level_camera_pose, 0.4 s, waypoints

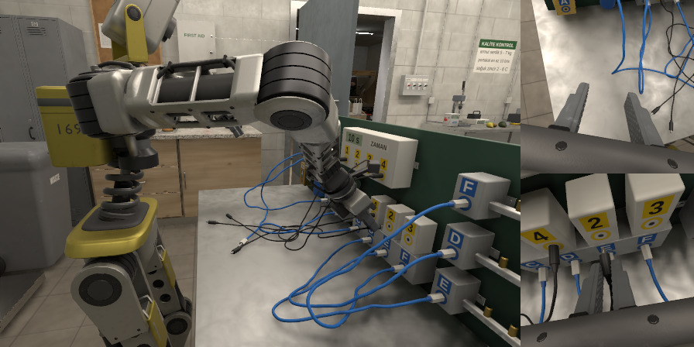R 275 301 590, 66 74 14, 20 0 -98, 11. L -88 158 1108, 57 81 -13, -22 0 -97, 44. Base. Camera 445, 0 29 96, 100 -1 0
R569575397566574514520500402011 L478539527557581487478500403044 B500500500

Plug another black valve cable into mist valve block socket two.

R570575398566574514520500402000
